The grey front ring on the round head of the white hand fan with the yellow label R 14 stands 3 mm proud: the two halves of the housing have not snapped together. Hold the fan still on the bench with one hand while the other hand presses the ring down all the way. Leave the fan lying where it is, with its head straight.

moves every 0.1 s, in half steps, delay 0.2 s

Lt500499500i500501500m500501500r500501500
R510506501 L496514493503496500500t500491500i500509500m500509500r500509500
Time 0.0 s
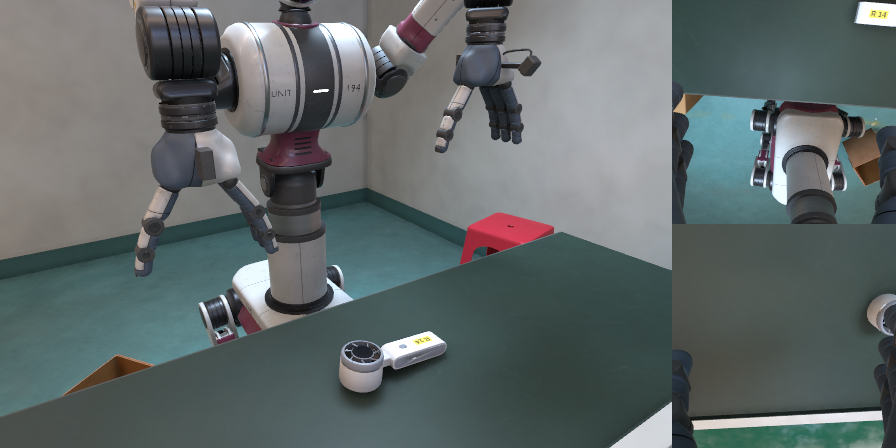C520 R465551377500600500587500549126t500425645i523574647m500574647r477574647e435443431 L564531440500600500413500450126t500576645i523426647m500426647r477426647e585448512

R524516504499500501500 L487534482504490501500t500488500i500512500m500512500r500512500
R541528504499500504500 L479560467507484501500t500489500i500511500m500511500r500511500
R557536506497500506500 L472580458510480501500t500491500i500511500m500511500r500511500e475538421
R562542508497500506500 L467590453513476501500t500493500i500511500m500511500r500511500e472550412
R564544510497500506500 L465592451511474503500t500494500i500511500m500511500r500511500e470562411
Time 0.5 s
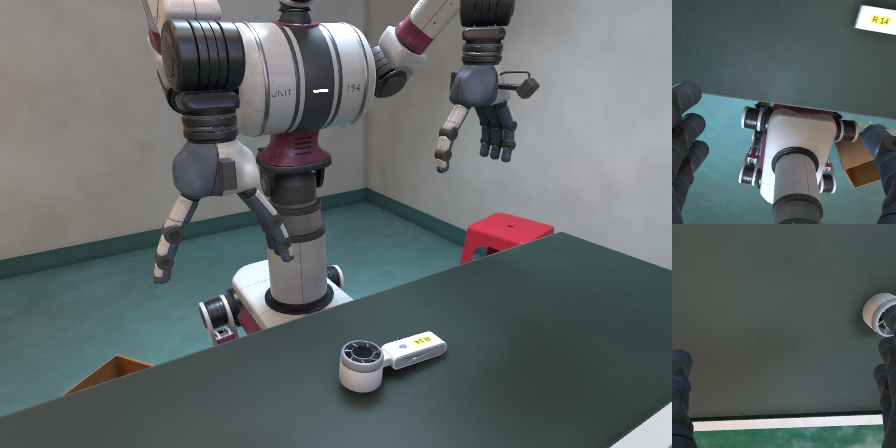C520 R471555378498600499587502549126t500425645i523574647m500574647r477574647e440445430 L561540435499600504418502443108t500564645i523438647m500438647r477438647e583450505

R562544508496500504500 L465592451511474503500t500494500i500511500m500511500r500511500
R562546508496500504500 L466594452511476503500t500493500i500511500m500511500r500511500
R561548507497500506500 L467592451511476500500t500492499i500511500m500511500r500511500
R559550508497500506500 L466592452511476500500t500491499i500504500m500504500r500504500e462588434
R552548507496500504500 L467586453510476501500t500490500i500505500m500505500r500505500e467592445
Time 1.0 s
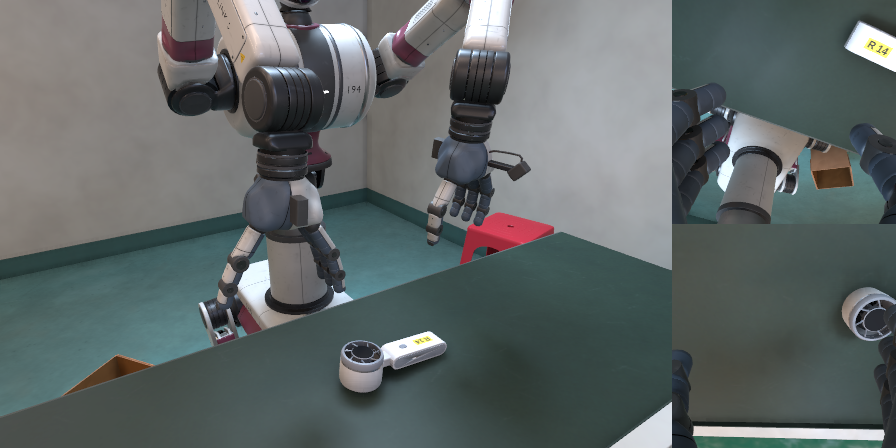C520 R488567380492600496587508549126t500425645i523574647m500574647r477574647e459452429 L552565422495599516433508426083t500556646i523455647m500455647r477455647e574467482

R544544507496500504500 L473576462508480503500t500490500i500504500m500504500r500504500
R531536506 L479558470506484500500t500495500i500500499m500500499r500500499
R520526503499500501500 L486540477503488500500t500493499i500505499m500505499r500505499
R510514501 L492522486t500498500i500501500m500501500r500501500
L497508497500498500500t500498500
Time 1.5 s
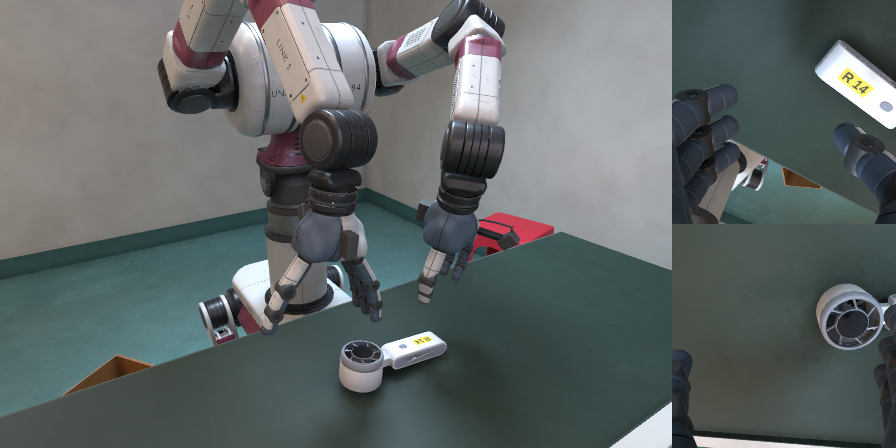C520 R499579381488599494587513548126t500425645i523574647m500574647r477574647e474462428 L544585412490597524448515416066t500544645i523461647m500461647r477461647e564489467

R501500501 L500500500t500486499i500507500m500507500r500507500
L500500500t500499500i500501500m500501500r500501500
Lt500499500i500499500m500499500r500499500
R501508496 L503514497
R501520493 L503532492
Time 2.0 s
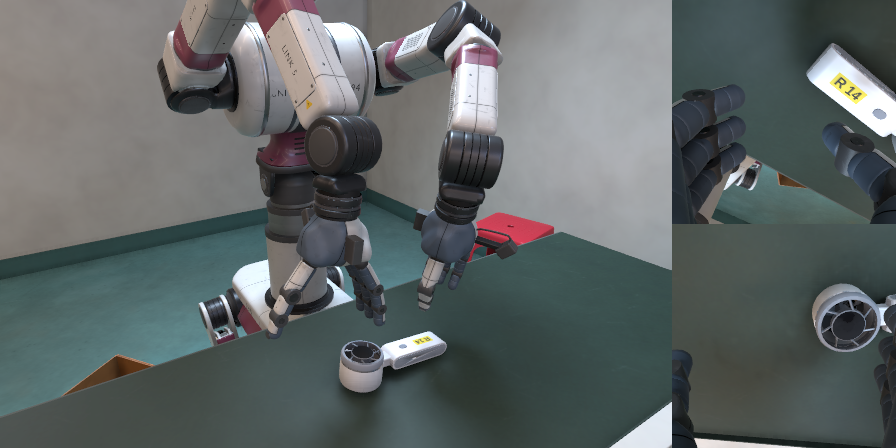C520 R500580382488599493586514548126t500425645i523574647m500574647r477574647e475463428 L543587411490597524449515415054t500537645i523465646m500465646r477465646e562493466

R501532490 L501546490
R500538489 L501550490
R500536492 L501542493
R500534497 L500530497
R501530499 L500518500
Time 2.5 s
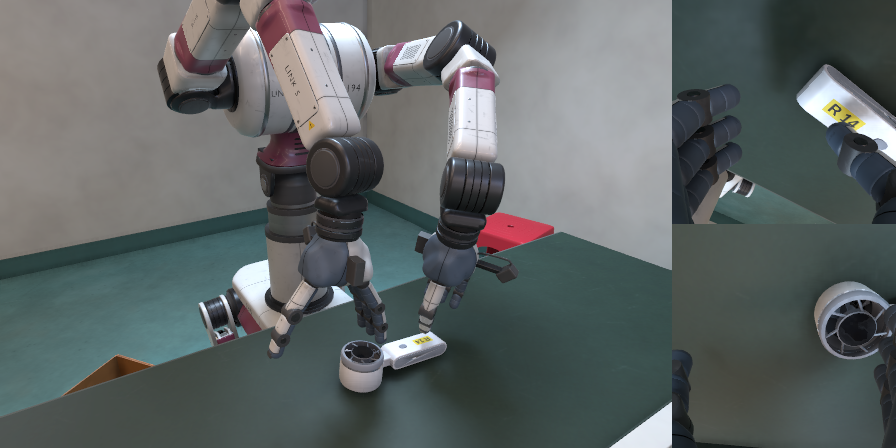C520 R500587380488599494586514548126t500425645i523574647m500574647r477574647e476468426 L544596409490597524449515415059t500539645i523462647m500462647r477462647e561500464

R500528500 L500512500
R499528499 Lt500502500
R500528497 L501512501
R501538499 L501512501503500500500t500503501
R501544499 Lt500503501
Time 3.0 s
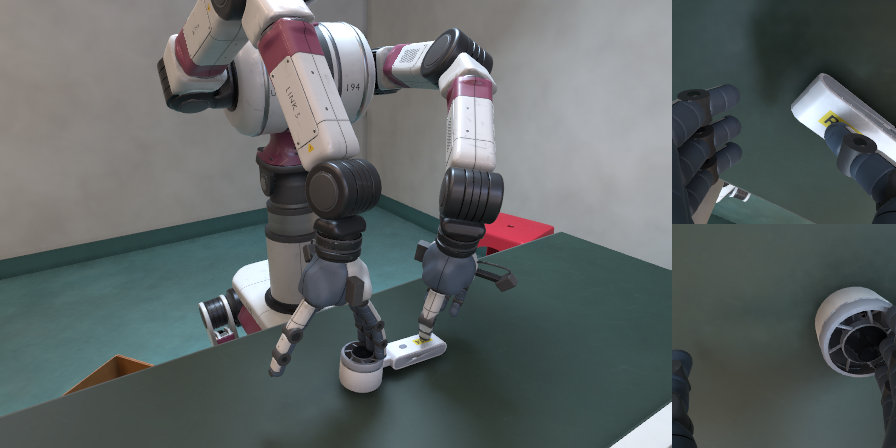C520 R500593379489599494587512549126t500425645i523575646m500575646r477574646e477474423 L544599409489597522449514415058t500538644i523462647m500462647r477462647e560504464

R501548501i500498501
R501550501m500497502 Lt500503501
R501548501i500496502r500497502 L500514500
Rm500496502 Lt500504501
Ri500495503m500495502r500496502
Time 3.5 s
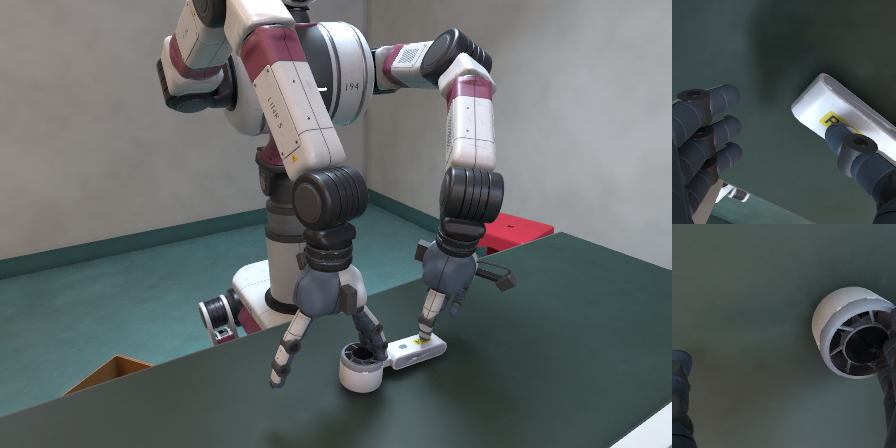C520 R500595379497600497587505550126t500424645i523577645m500577646r477576646e472475419 L544599409489597522449513415058t500538644i523462647m500462647r477462647e560504464

Lt500505501
Ri500494503m500495502
R500542503m500495502 Lt500506502
R500544503i500494502m500495502r500496501
R500546503
Ri500493502m500494502 Lt500506501
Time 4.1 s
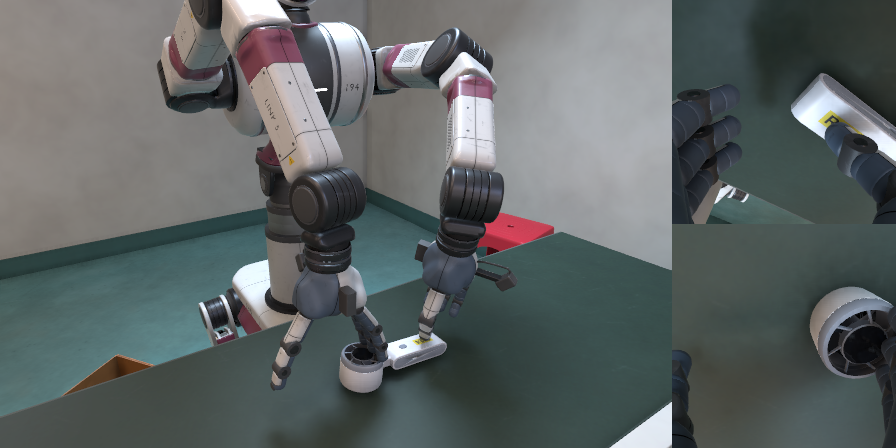C520 R501596379498600497586503550126t500424645i523576646m500575646r477575646e471476418 L544599409489597521449513415058t500538645i523462647m500462647r477462647e561504464

Ri500493503r500496502 Lt500507501
Rm500494503
hold
R500522503 L501512499t500507501
R501484504i500493503 L501510499t500508501
R499448501r500497502 L500498500t500518500i500491500m500491500r500491500
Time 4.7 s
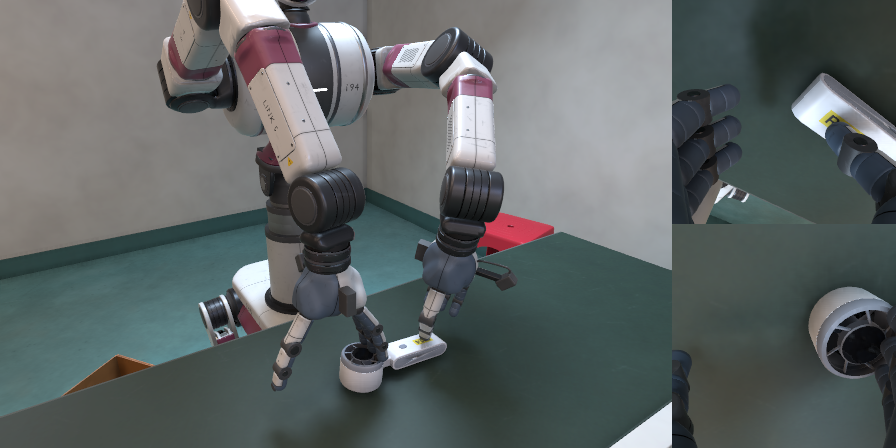C520 R501596379499600498587502550126t500424645i523575646m500574646r477574646e471476417 L544599409489597521449513415058t500538645i523462647m500462647r477462647e561504464

R496420499m500497501r500499501 L503478503t500530499i500483500m500483500r500483500e501488501
R493406496i500503499m500502499r500502499 L508448503t500540495i500476500m500476500r500476500e508472508
R489408494i500505498m500504498 L521422501t500528497i500475500m500475500r500475500
R486418492r500503499 L535416501t500514500i500479500m500479500r500479500
R483432492r500502499 L545426503t500503502
